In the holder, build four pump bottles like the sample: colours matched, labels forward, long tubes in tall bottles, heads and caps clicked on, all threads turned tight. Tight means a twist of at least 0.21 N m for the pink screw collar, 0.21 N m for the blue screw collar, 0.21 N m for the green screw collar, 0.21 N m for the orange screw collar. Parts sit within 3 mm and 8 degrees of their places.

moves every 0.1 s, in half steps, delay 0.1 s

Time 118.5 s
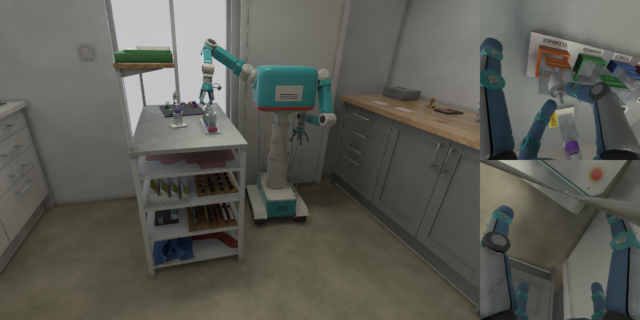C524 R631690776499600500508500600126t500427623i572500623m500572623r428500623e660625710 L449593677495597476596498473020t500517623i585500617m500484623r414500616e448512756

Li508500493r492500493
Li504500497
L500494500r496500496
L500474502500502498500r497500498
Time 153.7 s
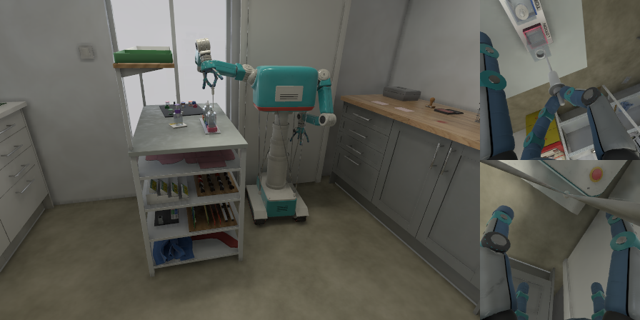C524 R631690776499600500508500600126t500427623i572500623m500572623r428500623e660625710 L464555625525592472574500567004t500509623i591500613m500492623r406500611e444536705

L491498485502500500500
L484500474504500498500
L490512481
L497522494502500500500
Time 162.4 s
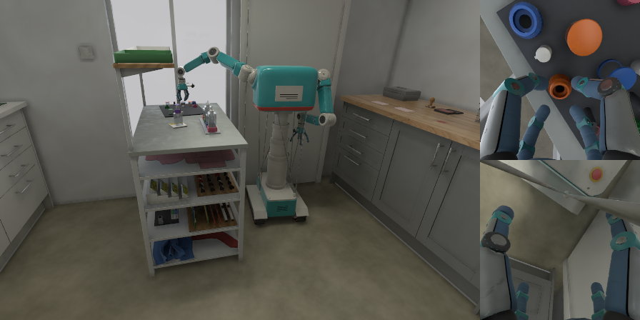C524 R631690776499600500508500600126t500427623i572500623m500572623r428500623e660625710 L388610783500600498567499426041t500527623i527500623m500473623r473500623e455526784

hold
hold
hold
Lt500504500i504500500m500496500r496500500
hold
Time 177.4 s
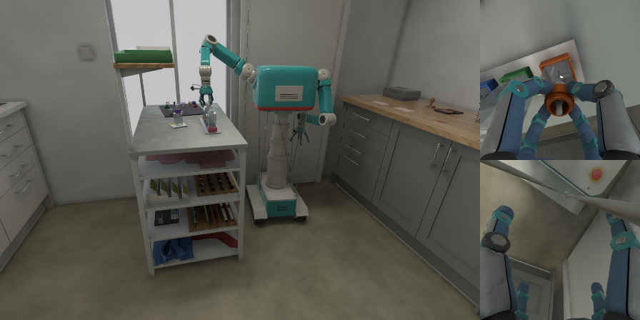C524 R631690776499600500508500600126t500427623i572500623m500572623r428500623e660625710 L449597677500600500439500579026t500519622i520500622m500479622r480500622e449506740

L500498500500470500500t500502500i502500500m500498500r498500500
L500498500500434500500t500503500i503500500m500497500r497500500
L500498500500406498500t500503500i503500500m500497500
L500498500500390500500r498500500
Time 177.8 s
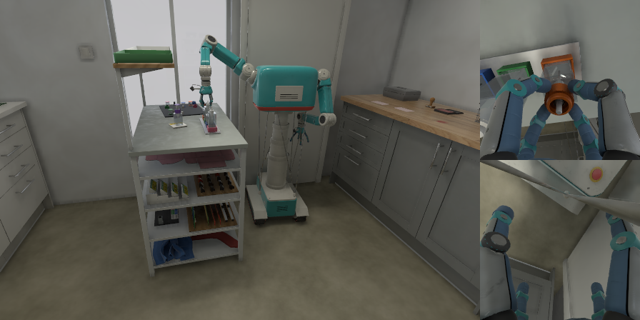C524 R631690776499600500508500600126t500427623i572500623m500572623r428500623e660625710 L449596677501600500413500550034t500523623i524500622m500476623r477500622e448507740

L500498500500384500500m500499500
L500498500500382500500t500502500
L500498500500380500500i501500500m500499500r498500500
L500498500500380500500t500502500
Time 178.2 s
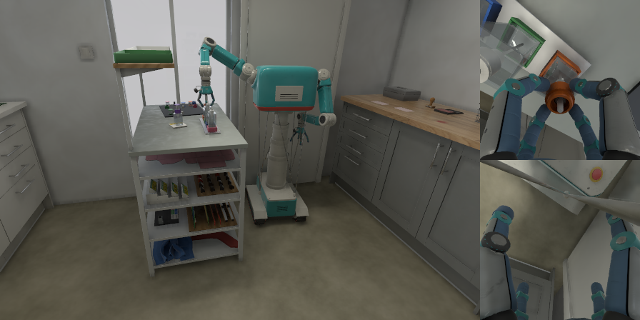C524 R631690776499600500508500600126t500427623i572500623m500572623r428500623e660625710 L449596677500600500403500476037t500525623i525500622m500475623r476500622e446510742

L502498500500382498500i502500501r498500501
L500498500500382498500r498500501
L500498500500382500500t500501501m500499501
L500498500500382500500m500499500
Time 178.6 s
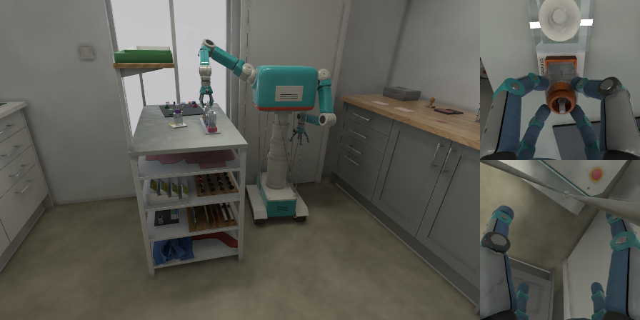C524 R631690776499600500508500600126t500427623i572500623m500572623r428500623e660625710 L449596677501600500457500410039t500526623i527500623m500474623r473500623e445513743

L500498500500380500500t500501500m500499500
L500498500500380500500
L500498500500382500500
L500498500500382498500
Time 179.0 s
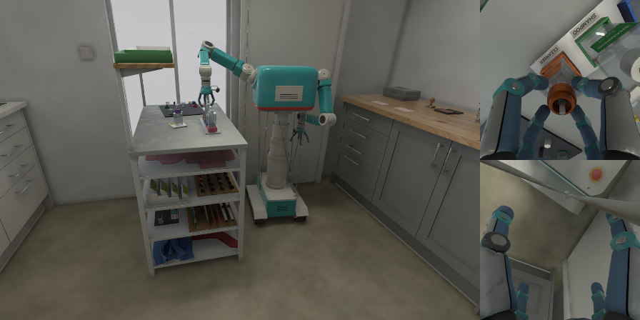C524 R631690776499600500508500600126t500427623i572500623m500572623r428500623e660625710 L449596677500600500543500410041t500527623i527500623m500473623r473500623e444515744

L500498500500380498500
L500498500500380500500
L500498498500382500500
L500500500500382500500
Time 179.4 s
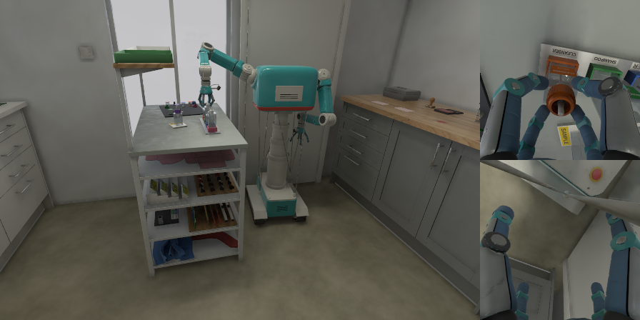C524 R631690776499600500508500600126t500427623i572500623m500572623r428500623e660625710 L449596677500600500597500476041t500527623i527500623m500473623r473500623e443517745

L500498500500382500500
L500498500500382500500
L500498500500380500500
L500498500500384500500t500496500i495500500m500504500r504500500
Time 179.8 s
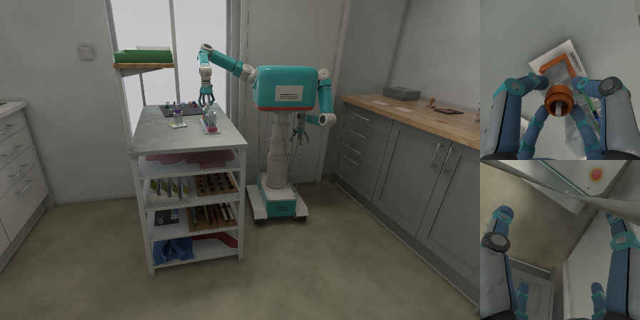C524 R631690776499600500508500600126t500427623i572500623m500572623r428500623e660625710 L449596677500600500580500560041t500527623i527500623m500473623r473500623e442520746

L500498500500398500500r505500500
L500498500500418500500t500496500i495500500m500505500r505500500
L500498500500454500500t500496500i496500500m500505500r504500500
L500498500500484500500i496500499m500504499r504500499
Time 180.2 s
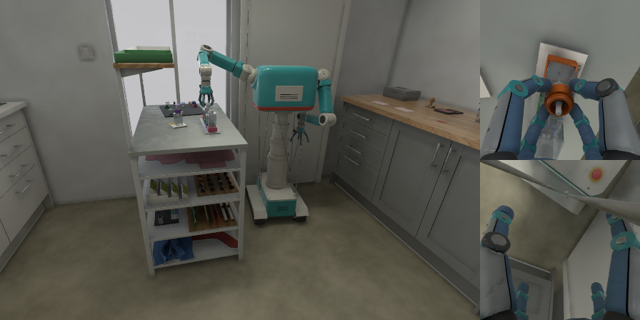C524 R631690776499600500508500600126t500427623i572500623m500572623r428500623e660625710 L449596677500600500524500597033t500523623i522500623m500477623r477500623e441521746

Lt500493497i488500495m500511495r512500495
Lt500487494i479500489m500520490r521500489
L500498500500506500500t500484492i475500486m500524487r525500486
L500498500500532500500
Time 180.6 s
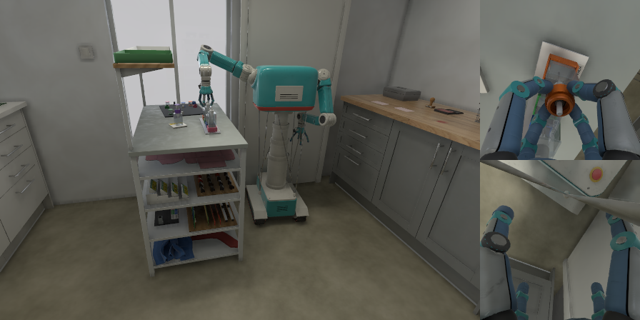C524 R631690776499600500508500600126t500427623i572500623m500572623r428500623e660625710 L449597677500600500522500598027t500520622i520500622m500479622r479500622e441521746

L500498500500564500500t500486492m500522488
L500498500500592500500i477500487
L500498500500608500500
L500498500500616500500
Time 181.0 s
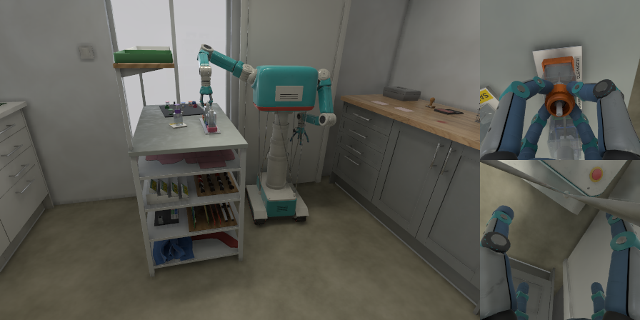C524 R631690776499600500508500600126t500427623i572500623m500572623r428500623e660625710 L449597677500600500568500573026t500519622i520500622m500480622r480500622e441520746

L500498500500620500500
L500498500500620500500
L500498500500618500500
L500498500500618500500e507486493
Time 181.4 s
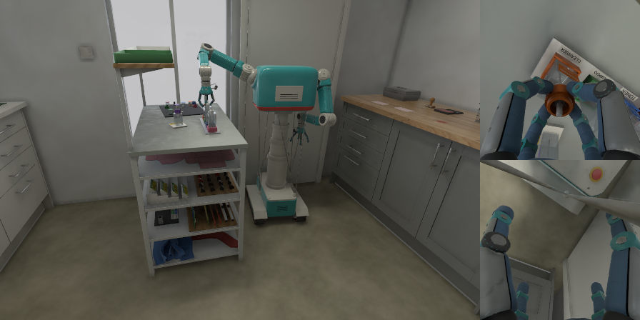C524 R631690776499600500508500600126t500427623i572500623m500572623r428500623e660625710 L449597677500600500600500494026t500520622i520500622m500480622r480500622e442519745

L500498500500620500500
L502498500500620500500
L502498500500618500500
L500498500500618500500
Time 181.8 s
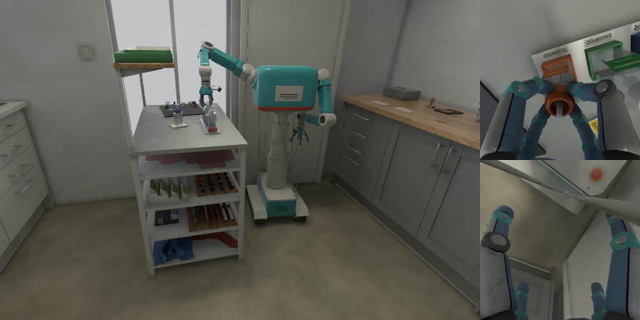C524 R631690776499600500508500600126t500427623i572500623m500572623r428500623e660625710 L449597677500600500559500419026t500519621i520500622m500480622r480500622e443516744

L500498500502618500500
L500498500502620500500
L500498500500620500500
L500498502500620500500
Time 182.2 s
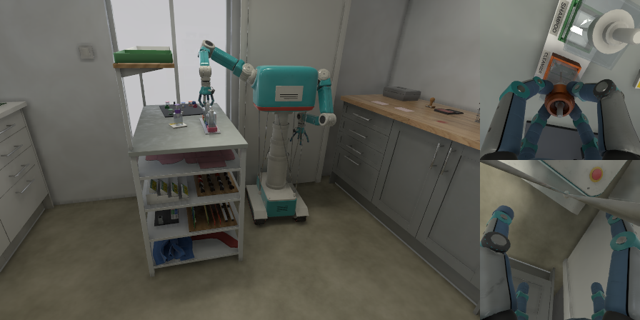C524 R631690776499600500508500600126t500427623i572500623m500572623r428500623e660625710 L449597677500600500475500403026t500519621i520500622m500480622r480500622e444514743

L502498502500618500500
L500498500500618502500
L500498500500620502500
L500498500500620500500
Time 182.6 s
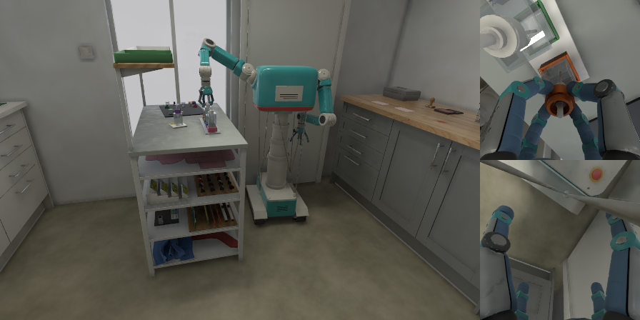C524 R631690776499600500508500600126t500427623i572500623m500572623r428500623e660625710 L449597677500600500409500458026t500519621i520500622m500480622r480500622e445512742

L500498500500618500500
L500498500500618500500
L502498500500616500500
L502498500500602500500
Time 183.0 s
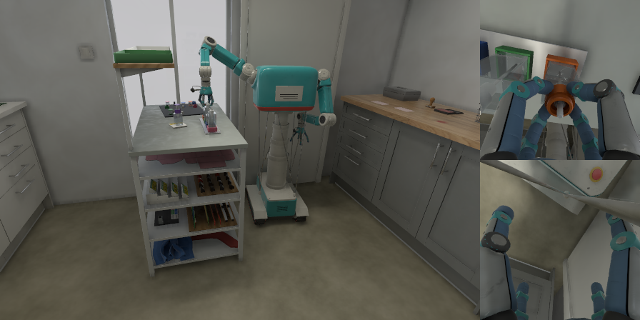C524 R631690776499600500508500600126t500427623i572500623m500572623r428500623e660625710 L449597677500600500410500543026t500519621i520500622m500480622r480500622e447509741

L500498500500582500500t500490495i482500491m500517492r518500491
L500498500500548500500t500497499i493500498m500506498r507500498
L500496500500514500500t500501500i501500500m500499500r499500500
L500496500500474500500t500502500i502500500m500498500r498500500
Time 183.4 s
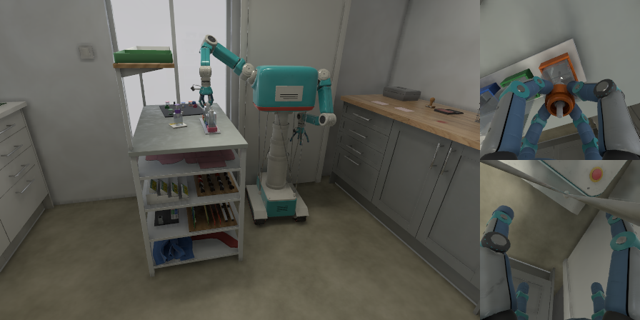C524 R631690776499600500508500600126t500427623i572500623m500572623r428500623e660625710 L449597677500600500441500581028t500520622i520500623m500479622r479500623e448506740

L500498500500440500500t500503500i503500500m500497500r497500500
L500500500502414500500
L500498500502398500500
L500498500500392498500i502500500r498500500
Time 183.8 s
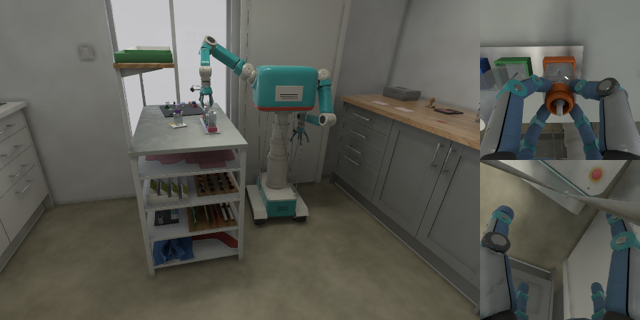C524 R631690776499600500508500600126t500427623i572500623m500572623r428500623e660625710 L449597677500600500410500544034t500524622i523500623m500476623r476500623e447508740

L500498500500392498500
L500498500500392500500
L500498500500390500500t500501500i502500500m500499500r499500500
L502498500500390498500t500502501m500498500r499500500
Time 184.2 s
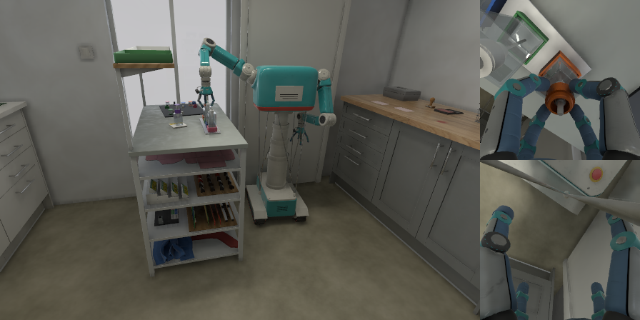C524 R631690776499600500508500600126t500427623i572500623m500572623r428500623e660625710 L449597677500600500406500465035t500524622i525500623m500475623r475500623e446511742

L500498500500390498500
L500498500500392500500t500502501r499500500
L500498500500392500500i501500500
L500498500500390500500
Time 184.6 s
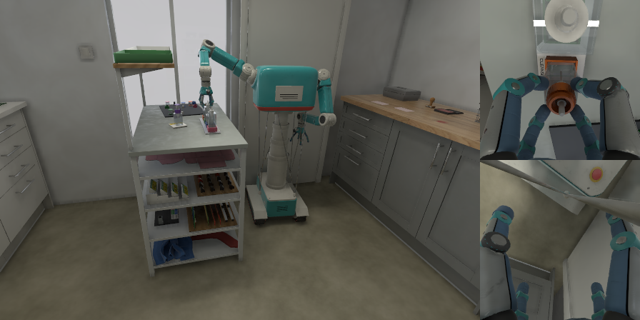C524 R631690776499600500508500600126t500427623i572500623m500572623r428500623e660625710 L449597677500600500461500408039t500526623i526500623m500474623r474500623e445513743

L500498500500390500500t500501500
L500498500500392498500
L500498500500392498500
L500498500500392500500
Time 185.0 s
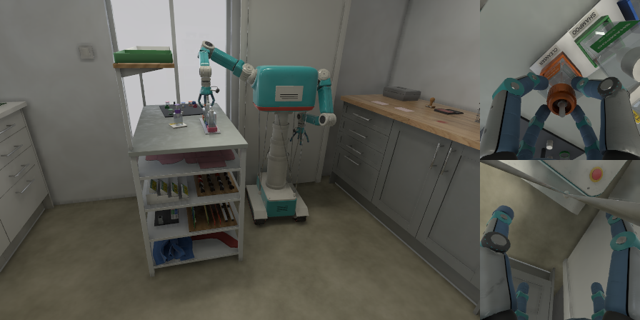C524 R631690776499600500508500600126t500427623i572500623m500572623r428500623e660625710 L449597677501600500540500408040t500527623i527500623m500474623r473500623e443516744

L500498500500390500500
L500498500500390500500m500499500
L500498500500394498500t500496500i496500500m500503500r504500500
L500498500500408498500t500495500i495500500m500504500r505500500
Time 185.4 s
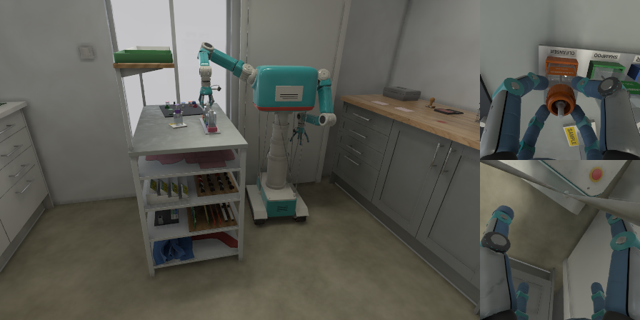C524 R631690776499600500508500600126t500427623i572500623m500572623r428500623e660625710 L449597677500600500597500475039t500526623i527500623m500474623r474500623e442518745

L500498498500426500500t500495500
L500498500500456500500t500496500i495500500m500504500r504500500
Lt500499500i499500500m500501500r502500500
Lt500495498i492500497m500507498r509500497
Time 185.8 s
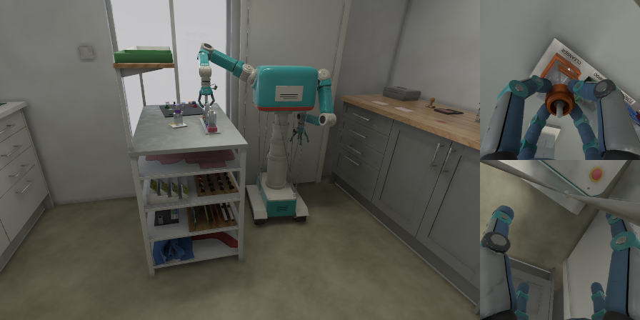C524 R631690776499600500508500600126t500427623i572500623m500572623r428500623e660625710 L449597677501600500599499511030t500521623i522500623m500477623r478500623e442519745

Lt500490495i485500493m500514494r515500493
L500498500500506500500t500487494i482500491m500518492r519500491
L500498500500530500500t500489495r517500492
L500498500500558500500i484500492m500516493
